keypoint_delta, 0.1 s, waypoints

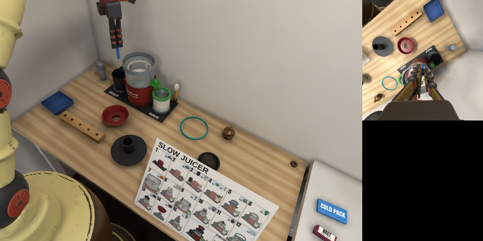R -218 564 849, 0 100 0, -46 1 89, 6. Base. Camera 904, 7 78 63, 100 -9 0

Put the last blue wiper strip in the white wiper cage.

R511495509498500509498500495 B500500500
